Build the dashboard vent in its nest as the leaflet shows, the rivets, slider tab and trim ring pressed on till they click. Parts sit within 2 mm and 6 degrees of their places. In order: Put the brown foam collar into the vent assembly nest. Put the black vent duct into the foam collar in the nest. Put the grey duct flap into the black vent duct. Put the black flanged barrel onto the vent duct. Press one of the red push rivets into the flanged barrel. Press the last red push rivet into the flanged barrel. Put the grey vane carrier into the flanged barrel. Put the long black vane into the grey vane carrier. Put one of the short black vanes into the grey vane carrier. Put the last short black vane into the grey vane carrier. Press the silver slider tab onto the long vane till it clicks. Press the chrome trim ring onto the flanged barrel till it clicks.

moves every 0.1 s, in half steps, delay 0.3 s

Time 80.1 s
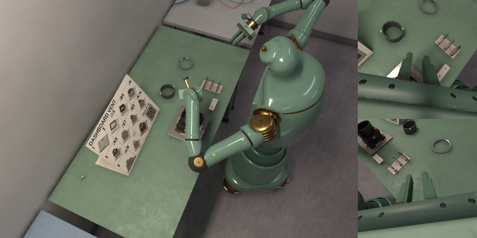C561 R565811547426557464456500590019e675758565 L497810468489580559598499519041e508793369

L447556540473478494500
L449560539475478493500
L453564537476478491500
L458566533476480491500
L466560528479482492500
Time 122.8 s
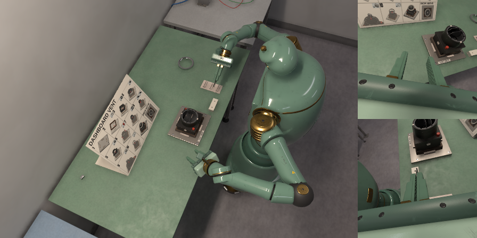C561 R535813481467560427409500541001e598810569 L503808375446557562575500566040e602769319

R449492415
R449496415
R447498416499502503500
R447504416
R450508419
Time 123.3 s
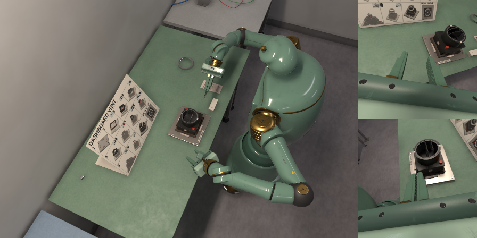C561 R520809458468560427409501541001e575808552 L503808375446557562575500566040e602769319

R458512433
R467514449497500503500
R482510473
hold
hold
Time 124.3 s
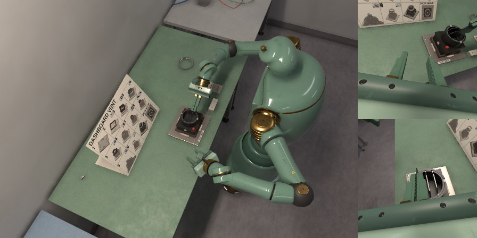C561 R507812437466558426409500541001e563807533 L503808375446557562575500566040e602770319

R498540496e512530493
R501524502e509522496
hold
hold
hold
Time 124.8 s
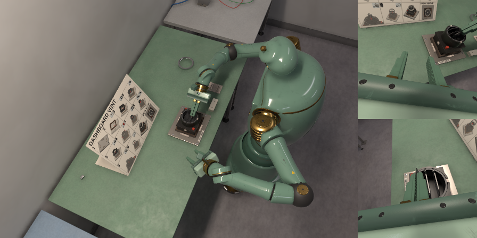C561 R505821435467559426409500541001e564812530 L503808375446557562575500566040e602769319

R500502500
R500508500
R500514500
R501518502
R502512499
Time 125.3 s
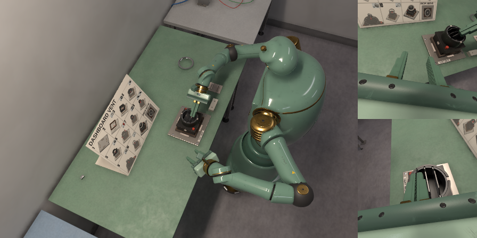C561 R505823435467559426409500541001e565813530 L504808375446557562575500566040e602769319

hold
hold
R500502500499500498500
R500500500499500498514
R500500500499500498508
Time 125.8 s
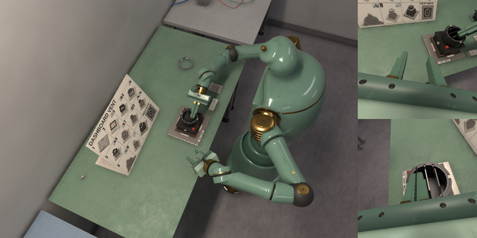C561 R505825435466559427409499541001e565814530 L504808375446557562575500566040e602769319

R500500500500500500500
hold
hold
hold
hold
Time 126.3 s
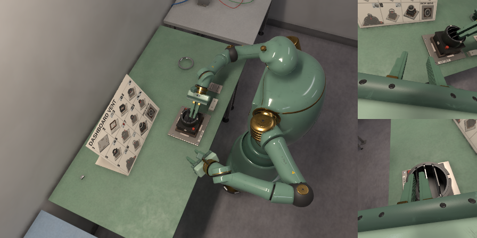C561 R505825435467559426409500541009e565814530 L503808375446557562576500566040e602769319

hold
R499470509500502500500
R498442525500504500500
R496444556500508500500
R495458585500514500500
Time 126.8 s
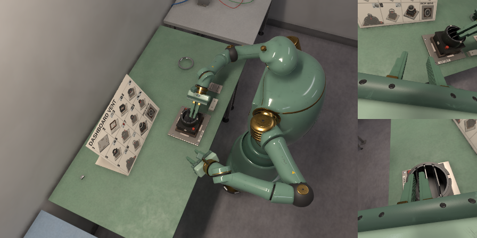C561 R505820436466559427409500542009e565813530 L503808375446557562575500566040e602769319

R497468601500516500500
R505474602500514500500
R511480602500514500500
R516486604500514500500
R522490604500514500500
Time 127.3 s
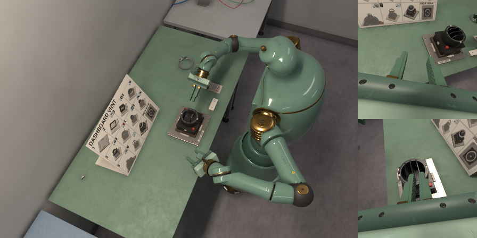C561 R505810460457559432415500553009e570807546 L503808375446557562576500566040e602770319

R526492602500516500500
R530496600500516500500e572506556
R536498600499514498500
R540498598499514498500
R543498597500514500500
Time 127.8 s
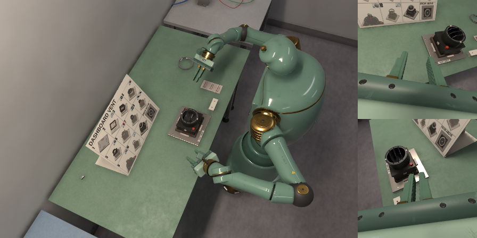C561 R512808489447558439424500565009e588807564 L503808375446557562576500566040e602770319

R551500594500514500500
R556502591500516500500
R559502588500516500500
R562502584500514500500
R568504582500514500500
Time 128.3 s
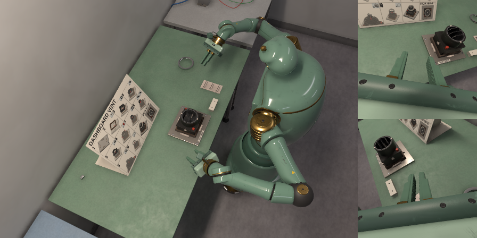C561 R525807512439558446434500575009e614805576 L503808375446557562576500566040e602770319

R570504579499514498500
R574506573499514498500
R577508563500514500500
R580510555500512500500e612326457
R580508555499514498500e592366441
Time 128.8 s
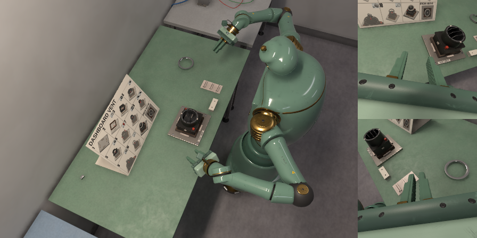C561 R546808536431557456446500584009e649789580 L504808375446557562576500566040e602770319

R573508549500516500500e577426441
R562510532500512500500
R537506515
R512502503
hold
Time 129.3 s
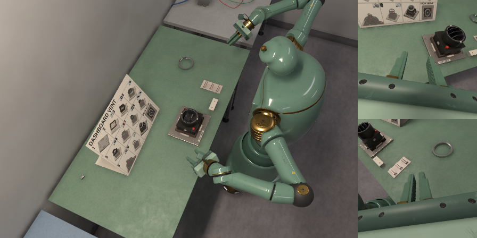C561 R564810547426557465456499590009e674758566 L504808375446557562576500566040e602769319

hold
hold
B500503499
B499508496
B498514493
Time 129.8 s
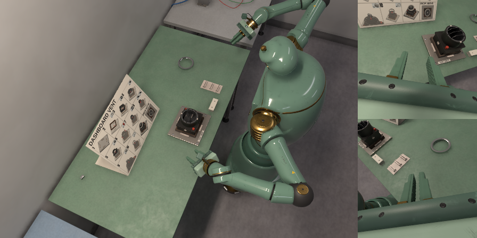C561 R566810548426557464456500590009e675758565 L504808375446557562576500566040e602769319

B497520490
B496525486
B495530484
B495535482
B494540479
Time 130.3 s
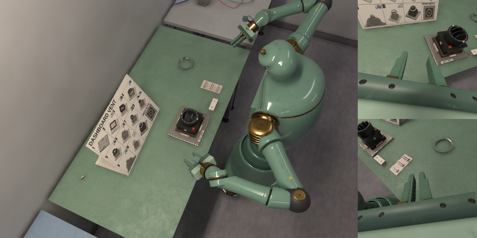C561 R567810541425558467459500591009e677758555 L499808371448557564578500563040e595769311

B494543478
B494546477
B493548475
B493549474
B493549474
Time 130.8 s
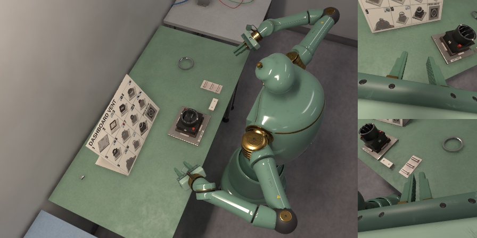C561 R568810523423557473467500594009e679758528 L487808359454557568582500557040e578769292

B493549475
B493548475
B494546476
B494544478
B494540480
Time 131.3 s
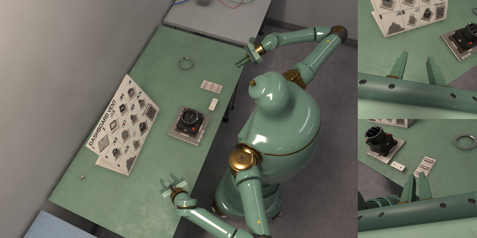C561 R568810502421558481476500597009e679758497 L471808347461557572588500548040e556769271

B495536481
B496531484
B496526486
B497521489
B498515493
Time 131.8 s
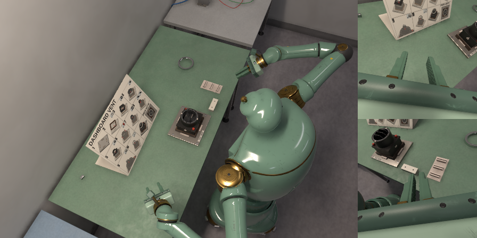C561 R567810486419558487483500599009e677758472 L458808338466557575591499542040e537769257

B498509496
hold
hold
hold
hold
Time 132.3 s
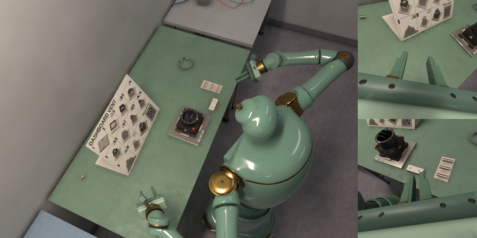C561 R566810480419558489486500599009e676758463 L454808335468557576592500539040e530769252

hold
hold
hold
L463502511500494500500
L426504521500488500515
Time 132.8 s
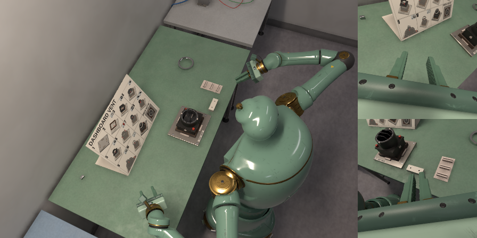C561 R566810481419558489486500599009e676758464 L454808336468557576592500539040e530769252

L405512527502484499500
L397518529501482502500
L397526529502480504500
L400532530502480504500
L399538528501480502500e414514537
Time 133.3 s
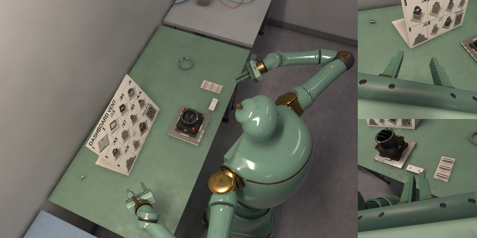C561 R566810481419558489486500599009e676758464 L432811342459557571586499550055e511767256

L399542528501480502500
L400544525501480502500
L404546524501480502500
L404548524502480504500
L405552523502480504500
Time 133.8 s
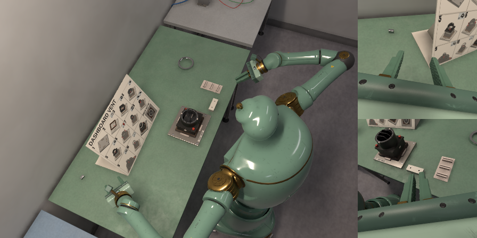C561 R566810481419558489486500599009e676758464 L407821350448556565578499563055e488772267

L409558521501480502500
L414558522501480502500
L427552518499484503500
L444542511499488503500
L469522504499492503500
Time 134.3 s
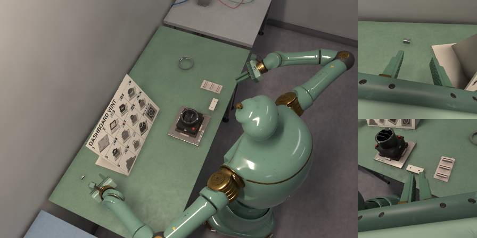C561 R566810481419558489486500599009e676758464 L383837357437554555565499576055e472787282

hold
hold
L499500498
hold
L496500502500500500489
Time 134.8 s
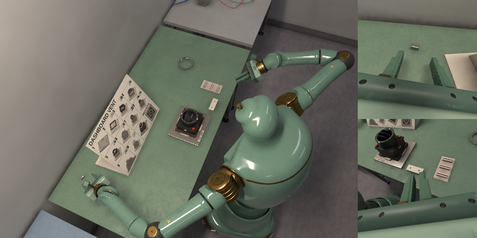C561 R566810481419558489486500599009e676758464 L375842359433554551561500579055e468793289

L478502514
L456508525
L449512528500498500500
L455512526
L465510519
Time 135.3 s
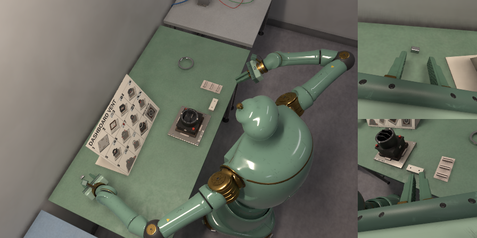C561 R566810481419558489486500599009e676758464 L370844362433554551561500579044e466796295

L475512513
L485516506
L496520502
L500514500
hold
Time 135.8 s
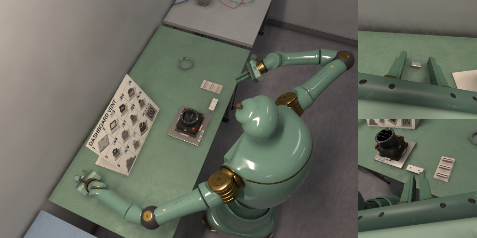C561 R566810481419558489486500599009e676758464 L362848367433554551561500580044e462801307

hold
L502500499500500500463
hold
hold
hold
L500496500
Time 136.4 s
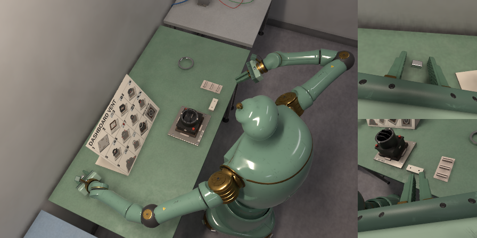C561 R566810481419558489486500599009e676758464 L362850367433554551560500580022e462802308

L500484500
L500468500
L501456497
L502450499
L502468499
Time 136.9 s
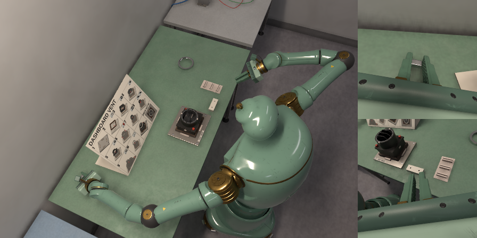C561 R566810481419558489486500599009e676758464 L362847367433554551560500580021e462800307

L500488500
hold
hold
hold
B498498504
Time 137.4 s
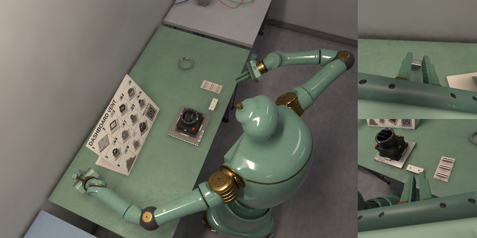C561 R566810481419558489486500599009e676758464 L362840366433554551560500580021e462797305

B496493512
B493487520
B490482527
B487478535
B485473542
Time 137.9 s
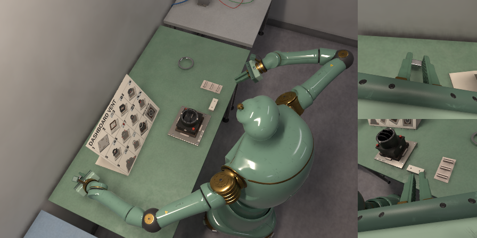C561 R565810481420558485481500598009e675758468 L366840358431554548557500582021e467797301

B483469549
B481465555
B479462560
B478459564
B477457567
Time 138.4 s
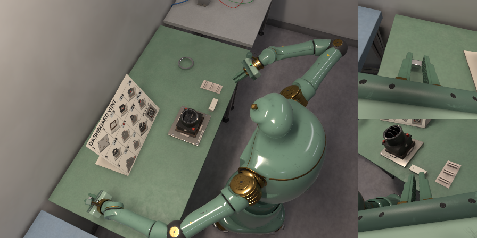C561 R562810482423558472466500594009e673758488 L385840328424554536543500590021e496797288

B476455570
B476453571
B476453571
B476454572
B477455570
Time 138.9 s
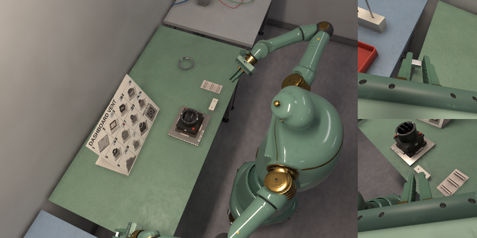C561 R557810482433558453443500582009e662758516 L426840288417554515518500598021e543797278

B477457567
B478459564
B479461560
B481465555
B483469549
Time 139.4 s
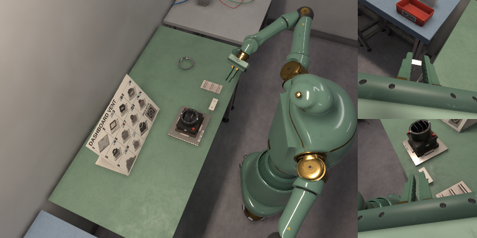C561 R551810481449558436422500563009e645758541 L480839258416554491490500599021e591797280

B485473543
B487477536
B490482528
B493488520
B496493512
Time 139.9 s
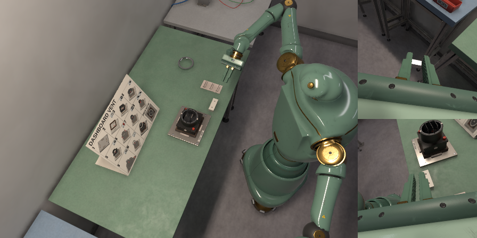C561 R548810480459558429413500550009e629758556 L513839248419554478474500597021e623797289

hold
hold
L498474525
L495446554
L496436573500502500500
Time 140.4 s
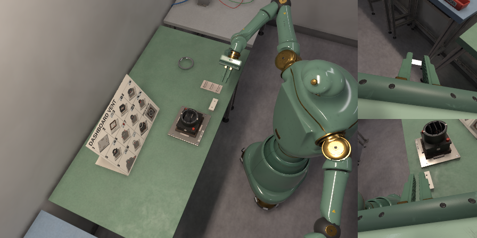C561 R547810479462558427411500546009e625758558 L522840246420554475470500595021e630797292

L493440586
L490450593
L490458598502502499500
L491464602500504500500
L490468604500504500500
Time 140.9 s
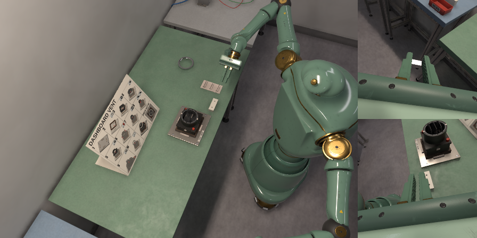C561 R547810479462558427411500546009e625758558 L519825267419554475471500596021e636791289

L488474605500504500500
L489480607502506499500
L489486607502506499500
L489488607499506498500e459498511
L487490608499508498500
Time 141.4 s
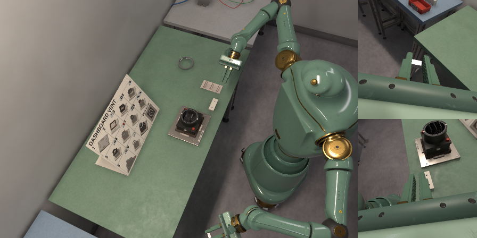C561 R547810479462558427411500546009e625758558 L517817295418554478474500597021e632791290

L489492607500508500500
L490494609500508500500e449474517
L488494609500510500500e444430517
L490496609502512499500e441412525
L491498606502512499500e441420534
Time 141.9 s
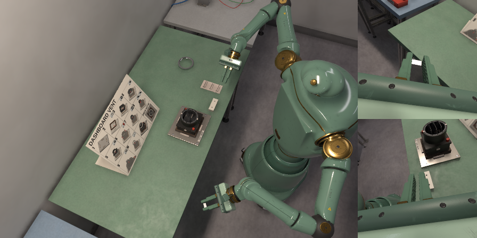C561 R547810479462558428411500546009e625758558 L514814325417554484481500598021e619789294

L491498606499512498500e441436540
L491498606499514498500e439452550
L490498609500514500500e443466550
L490500609500516500500e446482551
L490498609500516500500e447490555
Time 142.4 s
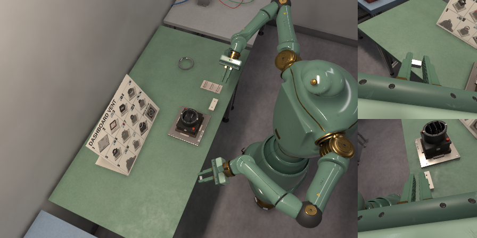C561 R547810479462558428411500546009e625758558 L510813355416554493492500600021e603770304

L490498609500518500500
L491498611500518500500
L491500611502518499500
L491502611500520500500e459504563
L490500609501522502500e464504563
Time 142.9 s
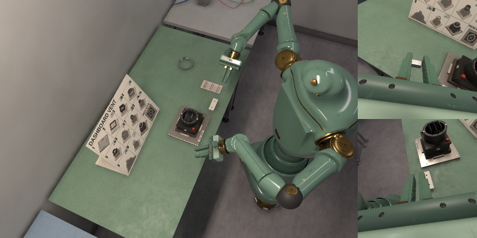C561 R547810479462558428411500546009e625758558 L507813385416554506508500600021e588768320

L492502608501522502500e467508566
L492504610500520500500
L492506610500522500500
L493506605503522501500
L492506588503518501500
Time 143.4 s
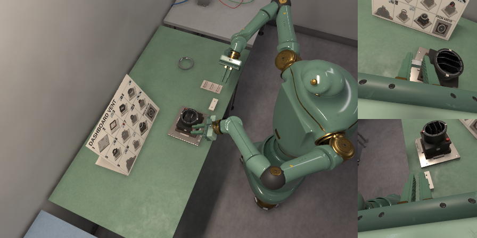C561 R547810479462558428411500546009e625758558 L505814419419554523528500596021e578770339

L494506568501514502500e488510549
L499504538500508500500
L500500511500504500500
hold
hold
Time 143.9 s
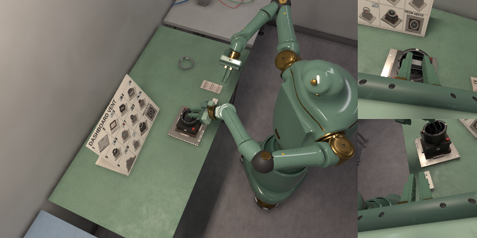C561 R547811479462558427411500546009e625758558 L503816438423554534540500592021e574774354

hold
hold
L501498497
hold
hold
L502500499
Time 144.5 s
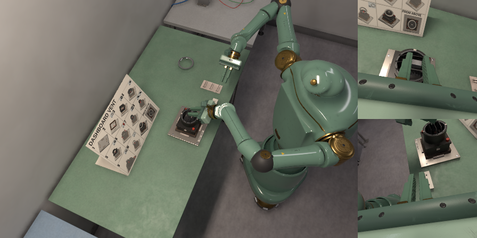C561 R547810479462558427411500546009e625758558 L503816437423554534541500591021e574774353

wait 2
L489504500503498507500
L481510502505496513500
L487518501506496508500e499516507
L498520501e501498506
L502510499
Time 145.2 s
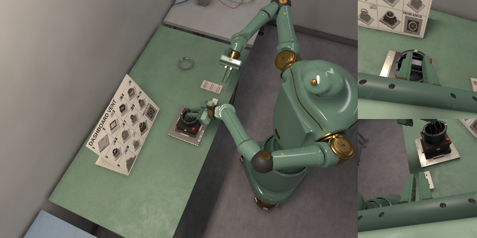C561 R547810479462558427411500546009e625758558 L501817437420550534539500592021e574777353

hold
hold
hold
L503502501
L501506502e500494504
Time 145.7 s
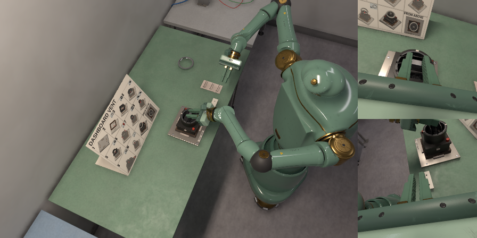C561 R547810479462558427411500546009e625758558 L501820437419548534538499592021e574776354

L500508500e499488507
L502508499e500488504
L501508497e500492504
hold
hold
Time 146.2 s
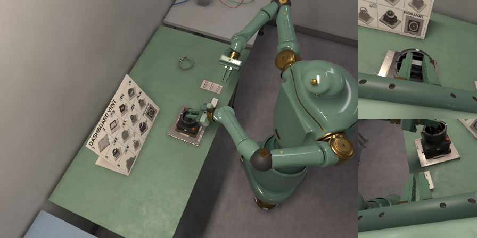C561 R547810479462558427411500546009e625758558 L501821437419547534539499592021e574775355

L500504500
L500500500
L500496500
L502494499
L502494499
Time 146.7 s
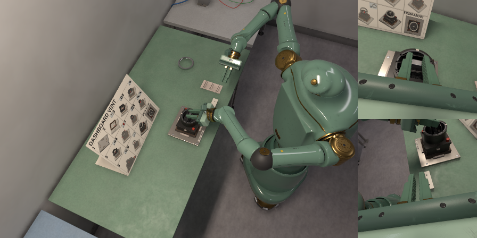C561 R547810479462558427411500546009e625758558 L501821437419548534539499592021e574774356

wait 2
L500498500
hold
L502502499
L504506498500500500515
L501506497500500500510
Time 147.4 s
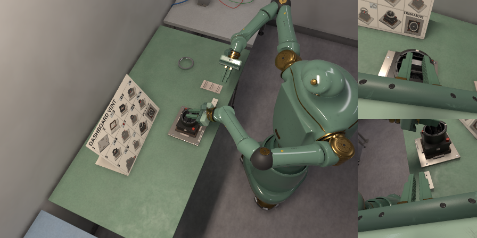C561 R547810479462558427411500546009e625758558 L501820437419548534538499592021e574773356

hold
L502500499
hold
hold
R484500529500504500500 L505466496
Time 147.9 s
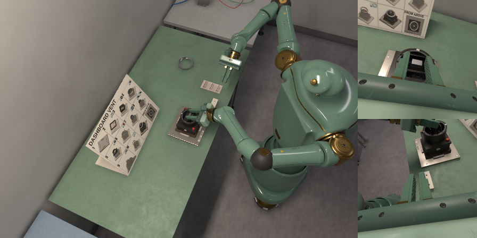C561 R547810479462558427411500546009e625758558 L501821437419548534539499592032e574774355

R467502560500510500540 L512434486500502500500
R459506576500514500540 L526424469497504499500e518438455
R455512582500516500540 L540430450499506498500e526436439
R451520584501516502540 L550442433499506498500
R453526583501516502540 L557456426499506498500
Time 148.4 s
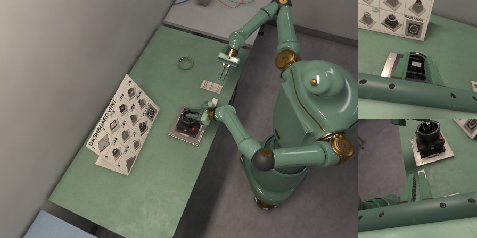C561 R541811490458557430414500552041e627760559 L504810434420549535540500592031e576765350

R453532583500516500530 L560470422498506496500
R453534583500516500500 L561478419498506496500e556474411
R455536582500516500500 L563486419498506496500e561484413
R456536580501516502500 L565492418498506496500e567490417
R454538581501516502500 L565496418498506496500e574496418
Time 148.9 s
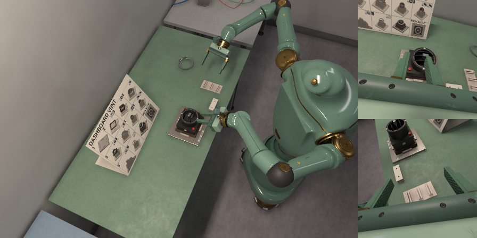C561 R530818511449557435422500562109e625765560 L517799416422550539544500590031e588755326

R454542581500516500500 L565498418499506498500e582502422
R458546579500516500500 L565502418498506496500e590508425
R457548577501516502500 L562500417498506496500e600510429
R460552574501516502500 L562500417498506496500e608512437
R462552568501516502500 L565502418498506496500e614522445
